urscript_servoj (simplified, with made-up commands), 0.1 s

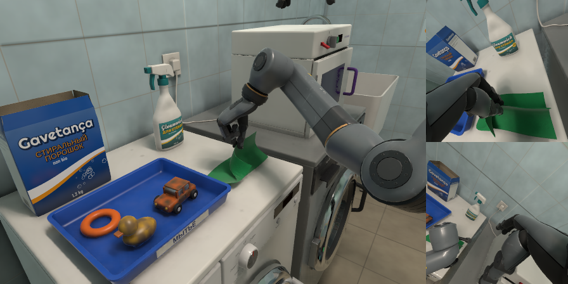R joints 99 46 -57 98 -107 98 -110, 501 35 417, 0 0 -100, 100 0 0, 96, tips 17 -13 122, 29 106 123, 6 107 125, -18 107 121. L joints 23 22 -28 100 4 -95 66, 591 189 77, -9 -9 -99, -84 -54 12, 0, tips 14 -39 125, 24 -52 125, 6 -45 64, -14 -43 56. Torso joints 722. Camera 212 734 396, 59 -69 -43, -77 -63 -4
right: servoj([1.7284, 0.8011, -0.9930, 1.7059, -1.8635, 1.7100, -1.9270])
right: rq_move(0)
right: set_thumb([0.017, -0.013, 0.122])
right: set_index([0.029, 0.106, 0.123])
right: set_middle([0.006, 0.107, 0.125])
right: set_ring([-0.018, 0.107, 0.121])
left: servoj([0.3986, 0.3923, -0.4895, 1.7524, 0.0727, -1.6588, 1.1545])
left: rq_move(255)
left: set_thumb([0.014, -0.039, 0.125])
left: set_index([0.024, -0.052, 0.125])
left: set_middle([0.006, -0.045, 0.064])
left: set_ring([-0.014, -0.043, 0.056])
set_torso([0.722])

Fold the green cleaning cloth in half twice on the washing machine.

right: servoj([1.7298, 0.8004, -0.9927, 1.7035, -1.8632, 1.7106, -1.9285])
left: servoj([0.3758, 0.4149, -0.5739, 1.7534, -0.0381, -1.6068, 1.2276])
left: set_thumb([0.018, -0.052, 0.121])
left: set_index([0.023, -0.039, 0.121])
left: set_ring([-0.013, -0.043, 0.056])
